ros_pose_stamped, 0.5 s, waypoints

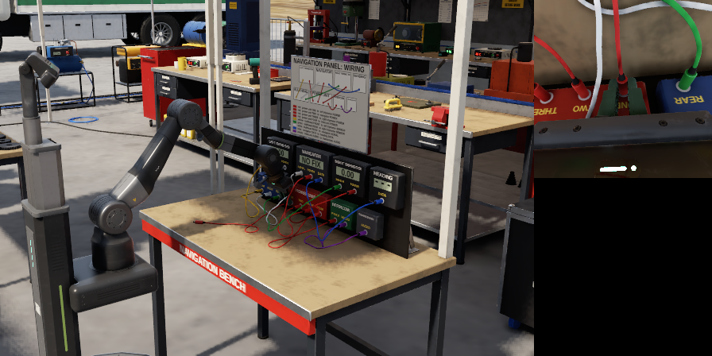R 772 -57 68, 45 2 -89, -2 100 1, 12. Base. Camera -711 -2037 878, 55 79 -28, 82 -57 0
pose: {position: {x: 0.7724, y: -0.0565, z: 0.0675}, orientation: {x: -0.009, y: 0.973, z: 0.006, w: 0.230}}
gripper: {position: 0.0117}
base: {forward: 0.0000, left: 0.0000, turn_left: 0.000}

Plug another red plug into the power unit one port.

pose: {position: {x: 0.7713, y: -0.0576, z: 0.0674}, orientation: {x: -0.009, y: 0.973, z: 0.004, w: 0.232}}
gripper: {position: 0.0277}
base: {forward: 0.0007, left: 0.0000, turn_left: 0.000}
